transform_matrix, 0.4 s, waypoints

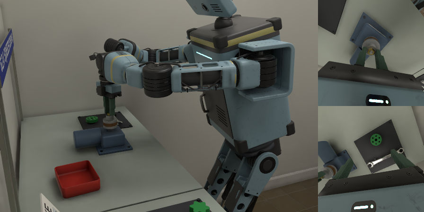R 521 -302 182, 31 -3 -95, -10 -99 -1, 110. L 504 -73 148, 0 0 -100, -51 86 0, 26. Base. Camera 575 1161 570, -21 -93 -31, -98 22 0
right matrix: 0.946 -0.101 0.308 0.521 -0.098 -0.995 -0.025 -0.302 0.308 -0.006 -0.951 0.182; gripper: 0.110
left matrix: -0.860 -0.511 0.000 0.504 -0.511 0.860 -0.004 -0.073 0.002 -0.004 -1.000 0.148; gripper: 0.026
base: 0.000 0.000 0.000

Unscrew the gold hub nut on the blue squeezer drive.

left matrix: -0.941 0.338 0.006 0.504 0.338 0.941 -0.003 -0.073 -0.007 -0.001 -1.000 0.149
